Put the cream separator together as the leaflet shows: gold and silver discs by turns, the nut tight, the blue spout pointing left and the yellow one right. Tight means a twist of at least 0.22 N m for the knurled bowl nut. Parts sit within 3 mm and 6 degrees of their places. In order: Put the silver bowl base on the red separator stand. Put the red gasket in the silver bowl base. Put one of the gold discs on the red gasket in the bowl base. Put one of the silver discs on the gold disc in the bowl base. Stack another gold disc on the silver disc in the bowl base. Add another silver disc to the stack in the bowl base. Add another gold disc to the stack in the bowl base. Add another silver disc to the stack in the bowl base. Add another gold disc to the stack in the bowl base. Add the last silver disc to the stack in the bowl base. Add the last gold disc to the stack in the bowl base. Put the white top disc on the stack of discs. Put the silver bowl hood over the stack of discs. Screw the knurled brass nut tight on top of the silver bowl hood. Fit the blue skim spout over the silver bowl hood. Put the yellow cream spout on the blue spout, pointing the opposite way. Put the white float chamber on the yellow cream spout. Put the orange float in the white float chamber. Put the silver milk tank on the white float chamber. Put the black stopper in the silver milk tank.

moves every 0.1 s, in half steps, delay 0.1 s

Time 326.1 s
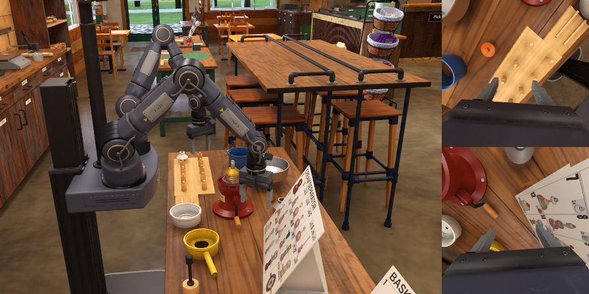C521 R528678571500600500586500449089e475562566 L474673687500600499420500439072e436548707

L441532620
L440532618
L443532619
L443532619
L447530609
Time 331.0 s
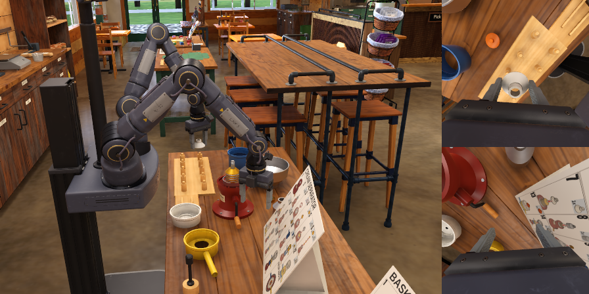C521 R529678571500600500586500449089e475562566 L474669689500600501420500439057e431547709

L560462377
L559464380
L559466380
L560466382
L560466382
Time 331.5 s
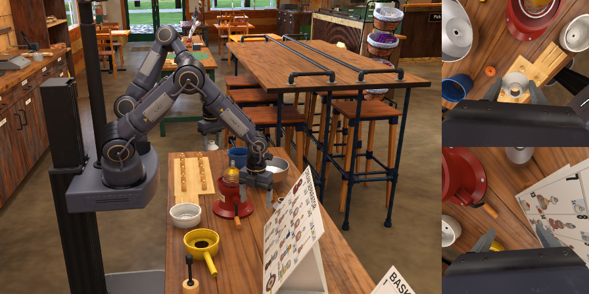C521 R529678571501600500586500449089e475562566 L490660658500600500420500439057e444549697

L561466379
L558470383e556530436
L552476394
L546480408
L533490429
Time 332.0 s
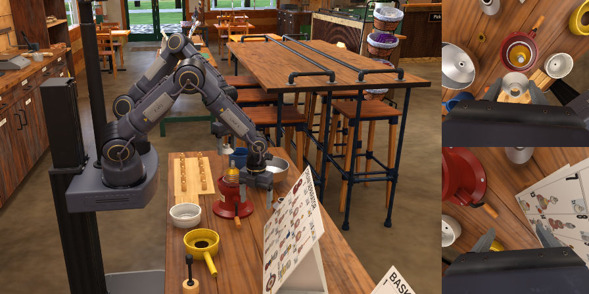C521 R529678571501600500586500449089e475562566 L505653629500600500421500439057e458555681

L521500455499498498500
L510512480
L504518494
L499516503
hold
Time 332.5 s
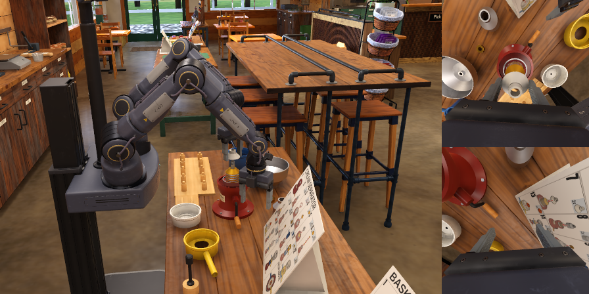C521 R529678571500600500586500449089e475562566 L510655620500600500421500439057e463560672

hold
L498498501
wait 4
L497498504
hold
hold
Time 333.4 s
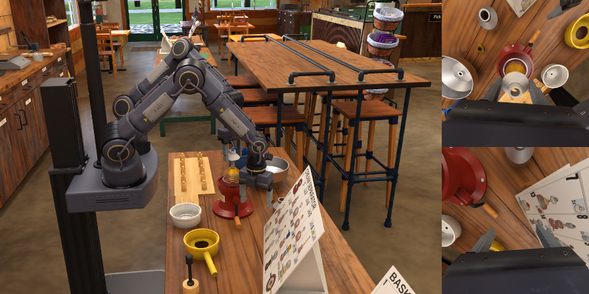C521 R529678571500600500586500449089e475562566 L510655621500600500421500439057e463560673

hold
R503498516 L498514501
R510498535 L500530500
R522498567500498500500 L500550500
R534498592 L498558501
R554504612500500500500 L496550502
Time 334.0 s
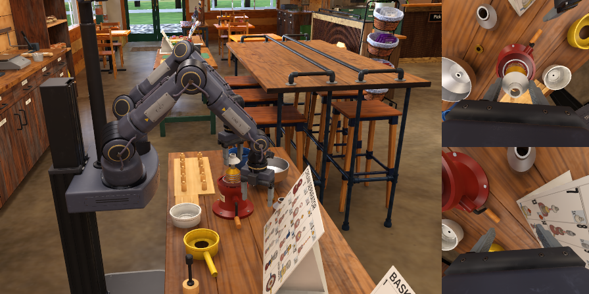C521 R531678578500600500586500449089e477563570 L510661621500600500421500439057e465562671

R572512612500504500500 L498534501500500500515
R586522595500510500500 L498516501
R589528573500512500500 L498506501
R578532550500512500500
R557530528500508500500
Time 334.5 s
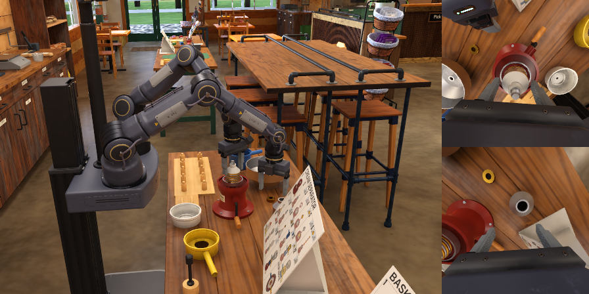C521 R550682603500600500584500445089e487580586 L510669621500600500421500439072e468565670

R532528512501506497500
R511526504501502497500
R500516500
hold
hold
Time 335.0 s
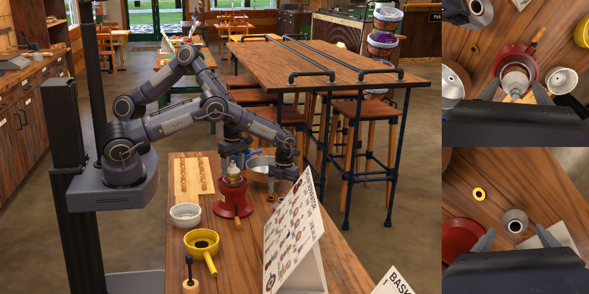C521 R558690607500600500581500442089e491592589 L510669621500600500421500439072e468565670

L496498502
R497498499 L491494509
L482486519
L472478535
L466472546
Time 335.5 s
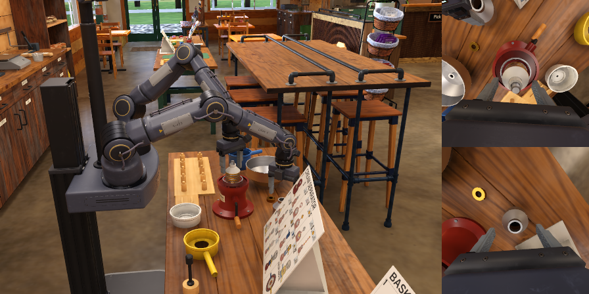C521 R558690607500600500581500442089e491592589 L508667623500600500421500439072e467564671

L476480562
L489492576
L502508598
L510516617
L517522627
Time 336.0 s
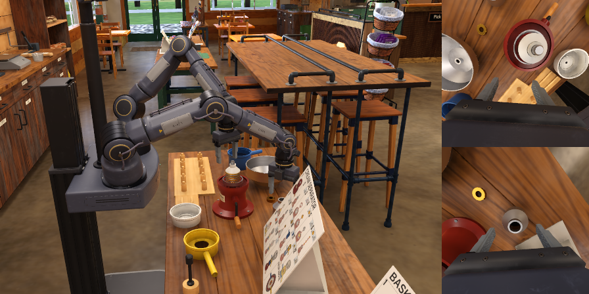C521 R558690607500600500581500442089e491592589 L504665643500600500421500439072e460558683

L520524628
L522526629
L525526630e495526571
L524526628
L523528626
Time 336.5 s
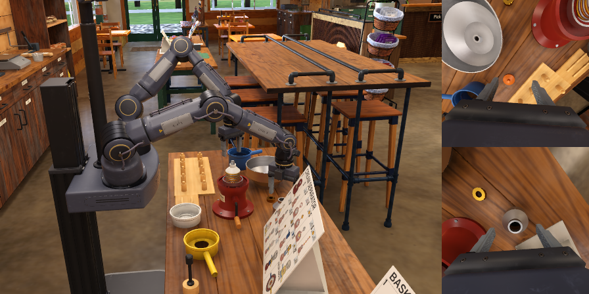C521 R558690607500600500581500442089e491592589 L510672676500600500421500439072e458561701

L525528625
L526528627
L525528625
L525528621
L524526613
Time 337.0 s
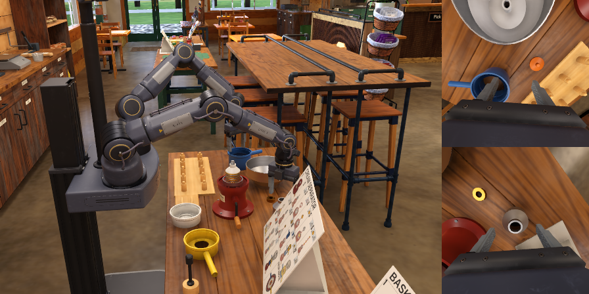C521 R558690607500600500581500442089e491592589 L517680708500600500421500439072e457570716

L519522597
L514520573
L509518549
L505520524
L501520506
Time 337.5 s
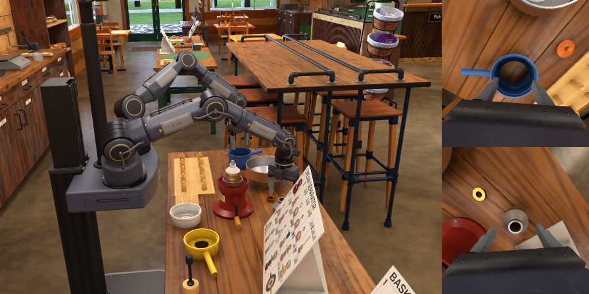C521 R558690607500600500581500442089e491592589 L521686728500600500421500439072e457580724

L498514496
hold
hold
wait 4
R498498496 L498496496
hold
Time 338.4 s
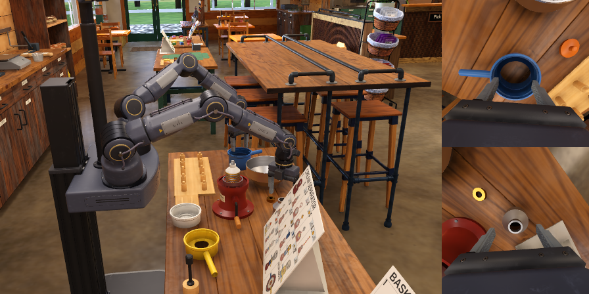C521 R558690607500600500581500442089e491592589 L521688728500600500421500439072e458582724

hold
hold
R497510499
R497522499
R496542497
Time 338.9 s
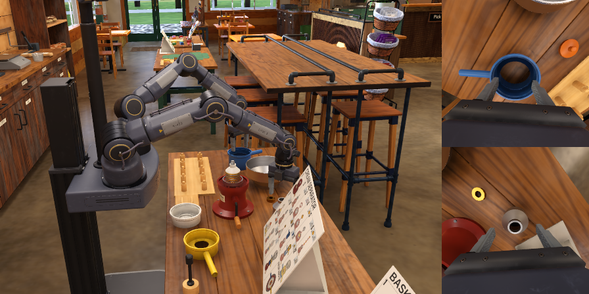C521 R558691607500600500581500442089e491592589 L521688728500600500421500439072e458581724

R499556498
R496564497
R497558499
R497546499
R499528498500500500475
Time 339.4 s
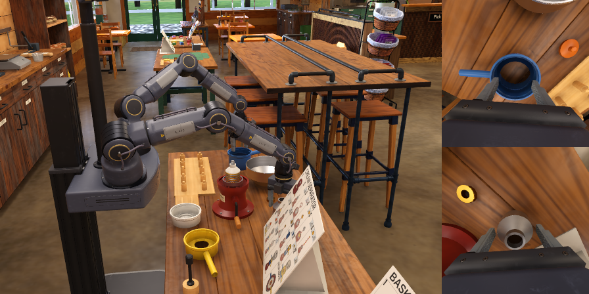C521 R558705607500600500581500442089e494602590 L521688728500600500421500439072e458581724

R499512498
hold
hold
hold
hold
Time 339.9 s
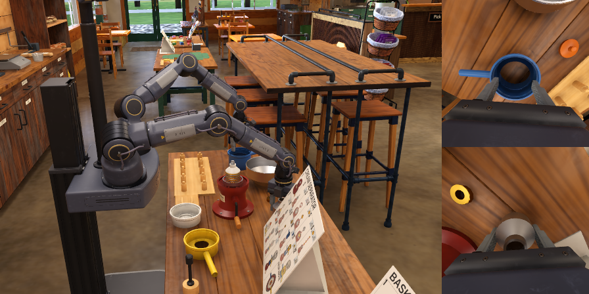C521 R558708607500600500581500442072e494606590 L521688728500600500421500439072e458581724

R497496499
R497484499
R497466499
R494434501
R488406503
R473382508e469402505
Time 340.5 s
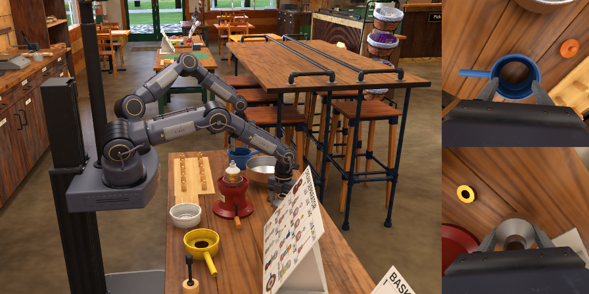C521 R557702607500600500581500442072e493600590 L521688728500600500421500439072e458581724

R456376514500502500500
R441376521
R429380527
R420388528501502502500 L499498498
R412394530
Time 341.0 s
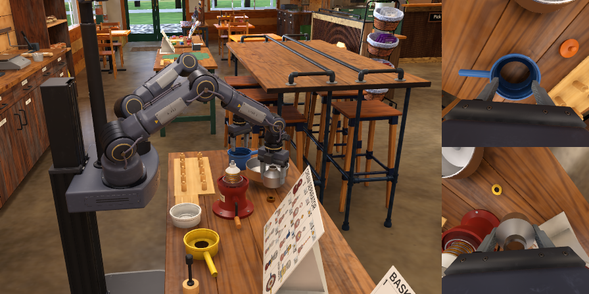C521 R546672611501600500581499441072e481572590 L521688728500600500421500439072e458581724

R403406528
R392416528498500501500
R394440523
R402462521
R423484514501498502500
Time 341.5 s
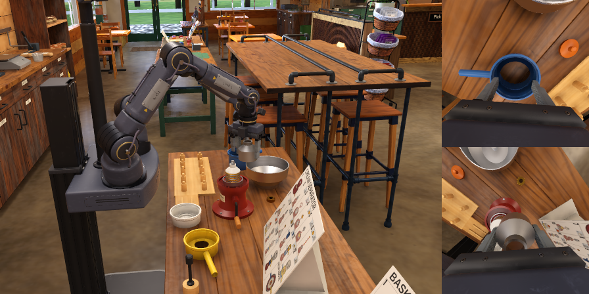C521 R522650618501600500580499440072e461550588 L521688728500600500421500439072e458582724

R447500509
R472512502
R487518501
R497514499
hold
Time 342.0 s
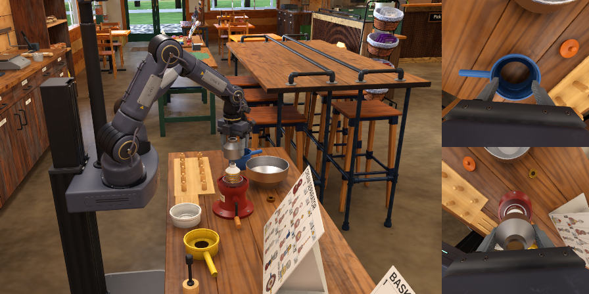C521 R510650621500600500581500441072e455546587 L521688728500600500421500439072e459582724

hold
hold
hold
R498506496
R497516495
R497534495
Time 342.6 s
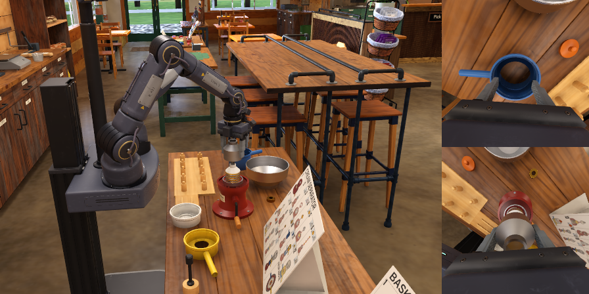C521 R510652621500600500581500441072e455546587 L521688728500600500421500439072e458582724

R499548498e519518522
R497556499
R497556499
R496554497
R499548498
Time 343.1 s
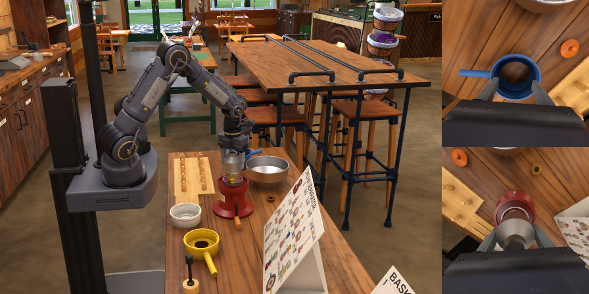C521 R510665621500600500581500441072e460550592 L521688728500600500421500439072e458582724

R499536498
R499526498
R497522499
R497518499
R498510496
